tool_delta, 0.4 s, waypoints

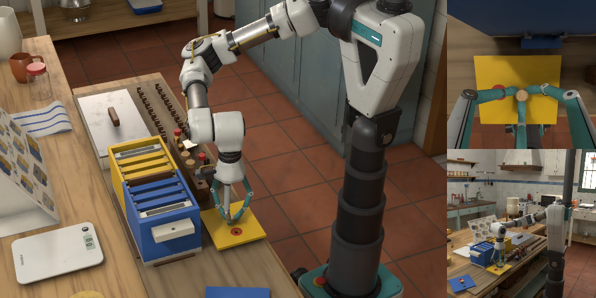R -2 1166 1337, 0 100 -1, 17 1 99, 16, tips 0 -14 199, 13 8 199, -12 8 199. Base. Camera 1212, -1 57 82, 100 2 0

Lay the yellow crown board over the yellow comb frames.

R511503396500500500485t500519493i474486488m524487490 B500500500
